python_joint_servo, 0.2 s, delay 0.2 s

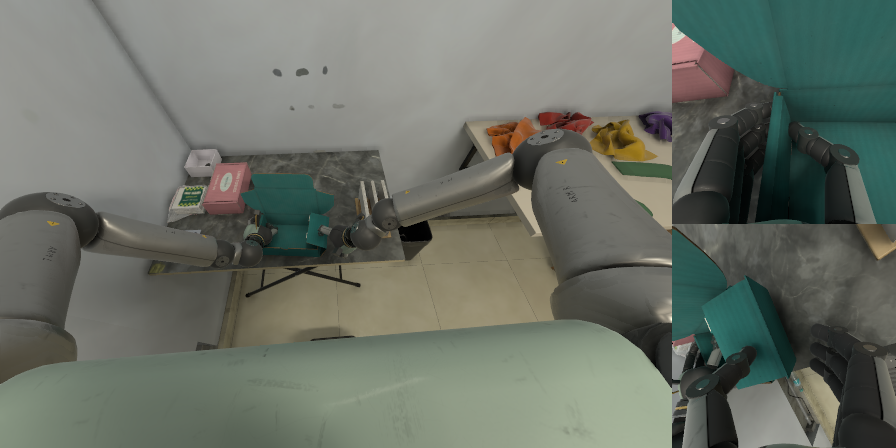R joints 83 28 -125 111 -23 -37 -84, 493 -17 81, 42 36 -83, -42 -73 -53, 62, tips 0 -42 145, 23 38 146, 0 38 146, -23 38 147. L joints 75 36 -140 96 16 -57 -168, 607 232 33, 80 5 -59, -10 -97 -21, 4, tips 0 12 142, 23 -14 146, 0 -10 145, -23 -4 148. Torso joints 779. Camera 123 -6 752, 54 -4 -84, -8 -100 0
right.servo_j([1.448, 0.495, -2.176, 1.944, -0.405, -0.640, -1.458])
right.gripper.move(0.062)
right.move_thumb(0.000, -0.042, 0.145)
right.move_index(0.023, 0.038, 0.146)
right.move_middle(0.000, 0.038, 0.146)
right.move_ring(-0.023, 0.038, 0.147)
left.servo_j([1.315, 0.633, -2.440, 1.677, 0.285, -0.990, -2.929])
left.gripper.move(0.004)
left.move_thumb(0.000, 0.012, 0.142)
left.move_index(0.023, -0.014, 0.146)
left.move_middle(0.000, -0.010, 0.145)
left.move_ring(-0.023, -0.004, 0.148)
torso.move(0.779)

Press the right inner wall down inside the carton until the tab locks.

right.servo_j([1.286, 0.564, -2.183, 1.868, 0.051, -0.764, -1.987])
right.gripper.move(0.060)
right.move_thumb(0.000, -0.040, 0.145)
left.servo_j([1.307, 0.609, -2.490, 1.646, 0.372, -0.980, -2.949])
left.gripper.move(0.000)
left.move_thumb(0.000, -0.006, 0.133)
left.move_index(0.023, -0.001, 0.141)
left.move_middle(0.000, 0.000, 0.141)
left.move_ring(-0.023, 0.013, 0.139)
